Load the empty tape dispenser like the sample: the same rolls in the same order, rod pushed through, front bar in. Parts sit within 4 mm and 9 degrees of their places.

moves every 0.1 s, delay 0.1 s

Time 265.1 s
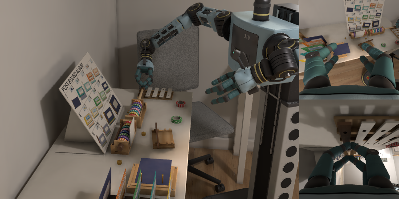C524 R495687709490566426599500486000t520498629i519508631m481506629r481495629e565611759 L553621536422553532538500593056t519536631i519464631m481464631r481536631e671588535

R498499474t498504498i500487494m500494497r500506497
R497499467t498503500i500490496m500496499r500504499
R496499461t498503499m500496498r500504498
R496499458t498504499i500488495m500494498r500506498
R496498457t498505498i500487494m500492496r500508496
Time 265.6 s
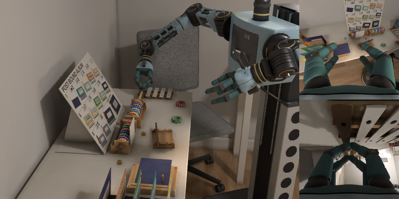C524 R494687702490566426599499486000t520498630i519509632m481506630r481494630e563611758 L553621536422553532538500593056t519536631i519464631m481464631r481536631e671588535

R496498457t498506498i500485493m500491496r500509496
R495498458t498506497i500484492m500490495r500510495
R496498459t498507497i500483492m500489495r500511495
R496498463t498508497i500481491m500488494r500512494
R497498469t498509496i500480490m500487493r500513493
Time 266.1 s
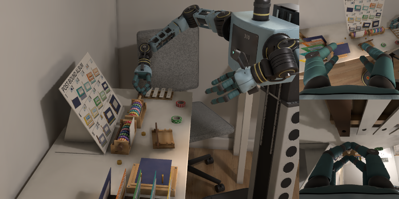C524 R493687689490566426599499487000t521498629i519509632m481506630r481494630e559613756 L553621536422553532538500593056t519536631i519464631m481464631r481536631e671588535

R498498475i500479489m500486492r500514492
R499499481t498510495i500478488m500485492r500515492
Ri500477487m500484491r500516491
Rt498511494i500476486m500483490r500517490
Rt498512493i500475485m500482489r500518489
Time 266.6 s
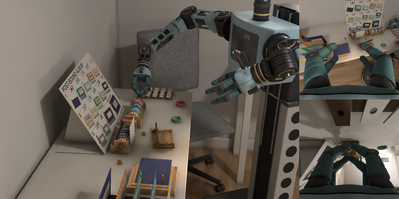C524 R492687682490566426599500487000t521499629i519509632m481505629r481495629e556614755 L553621536422553532538500593056t519536631i519464631m481464631r481536631e671588535

Ri500474484m500481488r500519488
Rt498513493i500473484m500480488r500520488
Rt498514493i500472483m500479487r500521487
Rt498515492i500471482m500478486r500522486
Rt498515491i500470481m500477485r500523485
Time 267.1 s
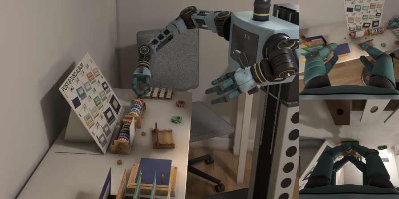C524 R492687682490566425599500487000t521499629i519508631m481505629r481495629e556614754 L553621536422553532538500593056t519536631i519464631m481464631r481536631e671588535

Rt498516490i500469479m500476484r500524484
Ri500468478m500475483r500525483
Rt498517490i500467478m500474483r500526483
R500498493t498518489i500466476m500473481r500527481
R500497490
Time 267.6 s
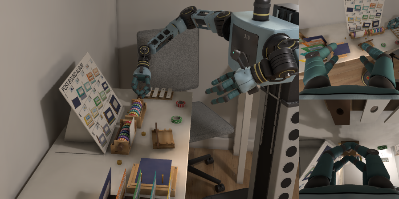C524 R492687682490566425599500487000t521499628i519508631m481505629r481495629e556614754 L553621536422553532538500593056t519536631i519464631m481464631r481536631e671588535

R499496487
R498496483
R498497481
R499498483
hold
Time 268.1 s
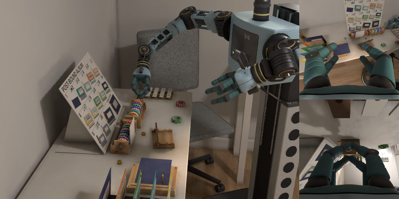C524 R491687679490566425599499487000t521499628i519508631m481505629r481495629e555614754 L553621536422553532538500593056t519536631i519464631m481464631r481536631e671588535

hold
hold
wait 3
R500499491
R499499489
R499499487
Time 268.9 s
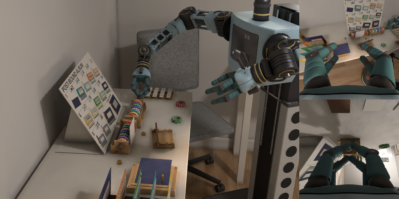C524 R491687678490566425599500487000t521499628i519508631m481505629r481495629e554615754 L553621536422553532538500593056t519536631i519464631m481464631r481536631e671588535

R499499486
hold
hold
hold
hold
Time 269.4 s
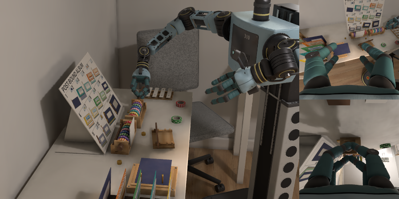C524 R491687676490566425599499487000t521499628i519508631m481505629r481495629e553615753 L553621536422553532538500593056t519536631i519464631m481464631r481536631e671588535

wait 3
R499499492
hold
R499499490
R499499490
R499499489
Re496498498
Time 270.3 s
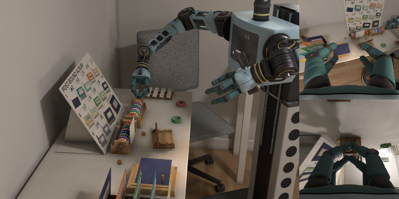C524 R491687675491566425599499487000t521499628i519508631m481505629r481495629e553615753 L553621536422553532538500593056t519536631i519464631m481464631r481536631e671588535

R500499491
hold
hold
hold
hold
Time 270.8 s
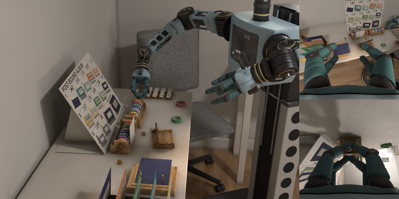C524 R491687674490566425599499487000t521499628i519508631m481505629r481495629e552615752 L553621536422553532538500593056t519536631i519464631m481464631r481536631e671588535

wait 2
R499498492
R499498491
R499498490
R499499489
R499499488
R499499488
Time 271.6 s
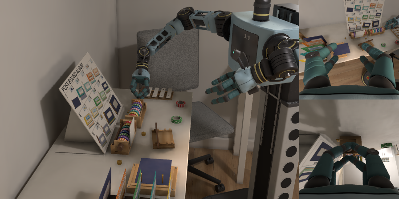C524 R490687673490566425599499487000t521499628i519508631m481505629r481495629e552615752 L553621536422553532538500593056t519536631i519464631m481464631r481536631e671588535

hold
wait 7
R500499492
R500499491
R500499489
R499499488
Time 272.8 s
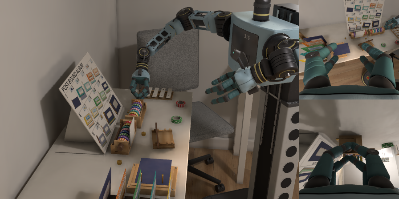C524 R490687672490566425599499487000t521499628i519508631m481505629r481495629e551615751 L553621536422553532538500593056t519536631i519464631m481464631r481536631e671588535

R500499498500500500500
hold
hold
hold
hold
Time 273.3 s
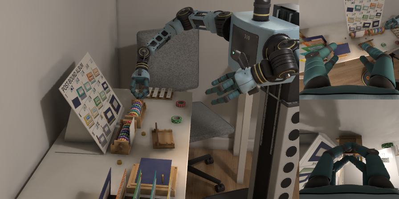C524 R490687672491567426599499487000t520500628i519508631m481505629r481495629e551615751 L553621535421553532538500593056t519536631i519464631m481464631r481536631e671588535

hold
R500499498
Rt499517490i500466477m500473482r500527482
R501499499t499508495i500476485m500483489r500517489
R501499500t499491501i500498496m500502499r500497499
Rt499478503i500514500m500517502r500483502
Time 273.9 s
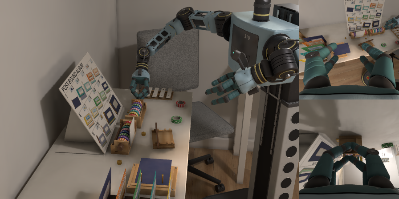C524 R490687672491566426599499487000t520498629i519508631m481505629r481495629e551615752 L553621535422553532538500593056t519536631i519464631m481464631r481536631e671588535

Ri500516500m500518502r500482502
Rt499481502
R500499500t499492500m500508501r500492501
R501496502t499498500
R502491504
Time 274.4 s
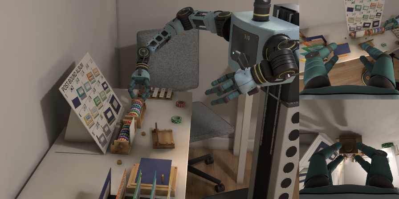C524 R490687672491566426599499487032t519475631i519523631m481523631r481477631e551615752 L553622535422553532538500593056t519536631i519464631m481464631r481536631e671588535

R503483504501500500500
R504476501503499500500t500505500i500496500m500495500r500505500
R507472489507499500500t500505500
R510471474512497499500t500505500i500496500m500495500r500505500
R514474456517497499500t500503499i500497499m500496499r500504499
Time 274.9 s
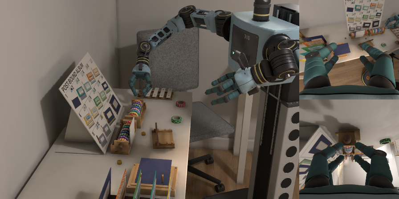C524 R492679672491569428599500487024t518480631i519521631m481520631r481480631e554613753 L553621535422553532538500593056t519536631i519464631m481464631r481536631e671588535

R516477443521496499500t500509497i500488496m500487496r500513496
R518481435523496500500t500503499i500497499m500496499r500504499
R519485431524496500500t500506499i500492498m500491497r500509497e446483448 Le500500500
R520490430525496500500t500496502i500504502m500506502r500494502
R520494429525496500500
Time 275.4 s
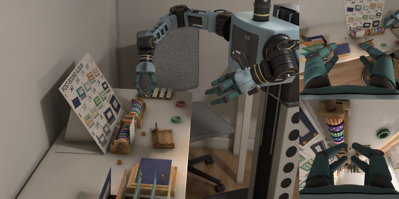C524 R498672649496587450600501494010t518487630i519513629m481511629r481489629e541610743 L553621535422553532538500593056t519536631i519464631m481464631r481536631e671588535

R520499429525496500500
R520503429524496500500
R520508429524496500500
R519512431522496500500
R518516440519496500500
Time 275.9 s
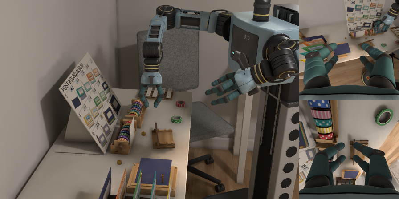C524 R505673622499598482600501499019t518483631i519517631m481517631r481482631e522603709 L553622535422553532538500593056t519536631i519464631m481464631r481536631e671588535

R515519452515497500500
R511518469509498500500
R506515483505499500500
hold
R502505499
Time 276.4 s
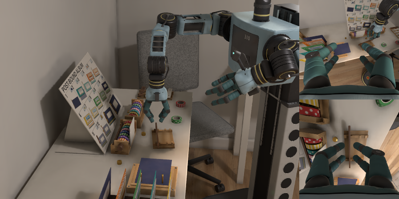C524 R509680606500600500600500503019t518482631i519517631m481518631r481482631e522606681 L553622535422553532538500593056t519536631i519464631m481464631r481536631e671588535

hold
hold
hold
hold
R500499501
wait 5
